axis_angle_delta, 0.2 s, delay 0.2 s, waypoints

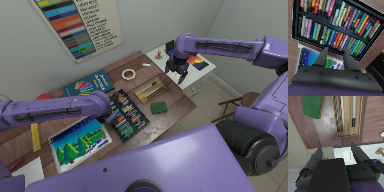R 450 -300 141, 0 0 -100, 93 37 0, 94. L 324 90 75, 2 -2 -100, -84 -55 -1, 50. Base. Head -17 61. Camera 113 -20 635, 47 -14 -87, -29 -96 0

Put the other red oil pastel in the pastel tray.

right position: 0.0 0.1 0.1; rotation: 0.24 0.23 -0.94 0.7; gripper: 9.4
left position: 7.1 13.0 0.7; rotation: -0.09 -0.11 0.99 41.1; gripper: 6.2
base: 0.0 0.0 0.0
head: 0.1 -0.1
